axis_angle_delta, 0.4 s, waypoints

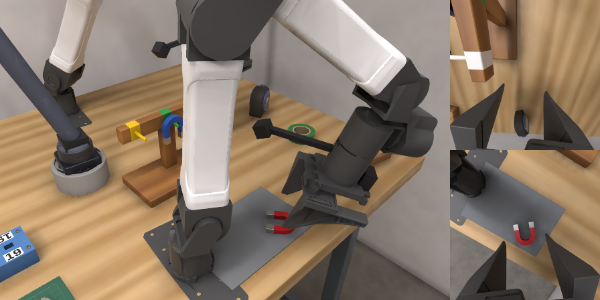R 230 -327 49, -19 23 -96, 68 73 4, 75. L 270 -8 114, -1 -2 -100, 6 100 -2, 75. Camera -129 -634 471, 50 66 -56, 80 -60 1

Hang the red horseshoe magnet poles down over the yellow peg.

right position: 0.1 0.2 -3.0; rotation: 0.35 0.93 -0.08 9.9
left position: 0.0 0.0 0.0
